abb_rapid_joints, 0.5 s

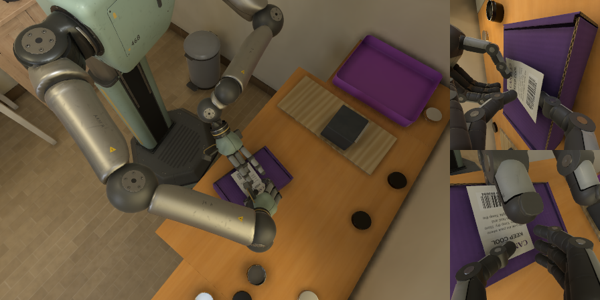R joints 83 29 -104 51 -65 48 57, 616 -163 98, -19 65 -74, 56 69 46, 25, tips 0 -22 145, 23 21 147, 0 21 147, -23 21 146. L joints 61 12 -92 104 -36 -70 116, 530 -136 100, 71 -30 -64, -60 23 -77, 25, tips 0 24 145, 23 -99 133, 0 -19 147, -23 -102 130. Torso joints 783. Base. Camera 609 -392 957, -18 31 -93, 86 51 0
T_ROB_R: MoveAbsJ [82.8,29.0,-104.3,50.7,-65.3,48.1,57.4], vmax, fine, tool0;
T_ROB_R: g_MoveTo 25.1;
T_ROB_R: Set_thumb [0.0,-21.9,144.8];
T_ROB_R: Set_index [23.0,20.8,146.7];
T_ROB_R: Set_middle [0.0,20.8,146.7];
T_ROB_R: Set_ring [-23.0,20.9,146.3];
T_ROB_L: MoveAbsJ [61.2,12.1,-92.0,104.0,-35.9,-70.0,115.8], vmax, fine, tool0;
T_ROB_L: g_MoveTo 25.1;
T_ROB_L: Set_thumb [0.0,24.0,145.0];
T_ROB_L: Set_index [23.0,-98.6,132.7];
T_ROB_L: Set_middle [0.0,-18.7,146.7];
T_ROB_L: Set_ring [-23.0,-101.6,129.9];
Set_torso [783.4];
Set_base [0.0,0.0,0.0];

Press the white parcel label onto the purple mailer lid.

T_ROB_R: MoveAbsJ [82.3,28.5,-104.9,49.6,-64.6,47.9,56.9], vmax, fine, tool0;
T_ROB_R: g_MoveTo 42.0;
T_ROB_R: Set_thumb [0.0,-38.3,147.9];
T_ROB_R: Set_index [23.0,21.5,146.3];
T_ROB_R: Set_middle [0.0,21.1,146.2];
T_ROB_R: Set_ring [-23.0,21.2,146.4];
T_ROB_L: MoveAbsJ [57.8,14.0,-90.2,109.3,-38.6,-74.1,116.2], vmax, fine, tool0;
T_ROB_L: g_MoveTo 24.2;
T_ROB_L: Set_thumb [0.0,23.3,144.5];
T_ROB_L: Set_index [23.0,-101.9,129.4];
T_ROB_L: Set_middle [0.0,-18.4,146.4];
T_ROB_L: Set_ring [-23.0,-102.7,129.2];
Set_base [-0.1,0.1,0.0];
